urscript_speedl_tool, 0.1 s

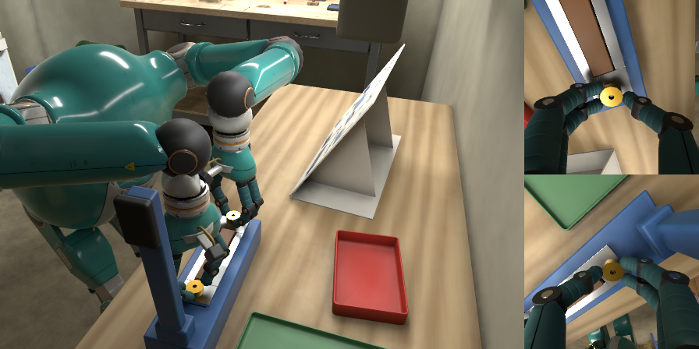R -91 495 456, 0 100 0, -80 1 -60, 20, tips 0 -19 145, 12 18 146, -12 19 146. L -43 497 630, 1 100 1, -78 0 62, 22, tips 0 21 145, 12 -18 147, -12 -17 146. Base. Camera 588, 1 55 84, 100 -2 0

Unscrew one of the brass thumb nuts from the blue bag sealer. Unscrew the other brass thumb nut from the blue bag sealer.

speedl(in_tool([-0.001, 0.004, 0.004, 0.00, -0.01, -2.00]), a=5) # right
rq_move(217) # right
set_thumb([0.000, 0.014, -0.008]) # right
set_index([0.000, 0.000, 0.000]) # right
set_middle([0.000, 0.000, 0.000]) # right
speedl(in_tool([0.000, 0.000, 0.000, -0.03, -0.02, -2.04]), a=5) # left
rq_move(244) # left
set_thumb([0.000, -0.060, -0.025]) # left
set_index([0.000, 0.044, -0.015]) # left
set_middle([0.000, 0.047, -0.016]) # left
set_base([0.000, 0.000, 0.00])
